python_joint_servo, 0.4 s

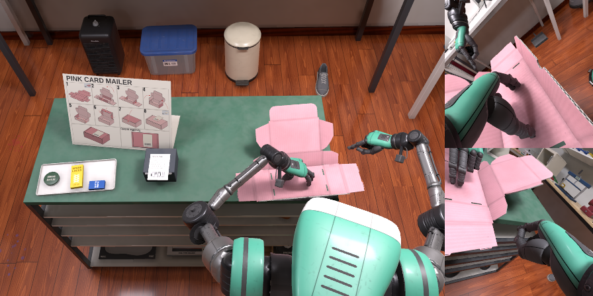R joints 69 36 -55 45 108 -67 -65, 640 -240 870, 1 22 -98, 50 84 19, 0, tips 33 78 95, 29 106 124, 5 40 64, -10 38 59, -22 38 54. L joints 57 32 -56 91 79 -69 -39, 498 31 857, 2 0 -100, -13 99 0, 89, tips 15 5 124, 24 -98 125, 6 -99 125, -10 -40 66, -21 -40 59. Torso joints 252. Base. Camera -267 216 2237, 55 6 -83, 8 -100 -2
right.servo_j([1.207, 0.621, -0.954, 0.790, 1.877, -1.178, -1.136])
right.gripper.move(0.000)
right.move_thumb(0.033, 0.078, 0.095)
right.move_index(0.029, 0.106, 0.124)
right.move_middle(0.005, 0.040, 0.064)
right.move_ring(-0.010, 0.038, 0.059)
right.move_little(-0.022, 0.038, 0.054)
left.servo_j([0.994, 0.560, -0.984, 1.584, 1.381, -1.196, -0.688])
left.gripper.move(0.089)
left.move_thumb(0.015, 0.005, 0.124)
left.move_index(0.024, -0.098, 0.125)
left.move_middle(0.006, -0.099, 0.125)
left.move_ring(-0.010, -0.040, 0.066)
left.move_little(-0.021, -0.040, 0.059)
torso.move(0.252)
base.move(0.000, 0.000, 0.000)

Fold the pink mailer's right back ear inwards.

right.servo_j([1.237, 0.566, -1.020, 0.833, 1.800, -1.236, -1.010])
right.move_index(0.029, 0.110, 0.122)
right.move_ring(-0.010, 0.037, 0.059)
right.move_little(-0.021, 0.037, 0.055)
left.servo_j([1.003, 0.546, -1.009, 1.555, 1.354, -1.216, -0.674])
left.gripper.move(0.074)
left.move_middle(0.004, -0.090, 0.127)
left.move_little(-0.021, -0.040, 0.058)
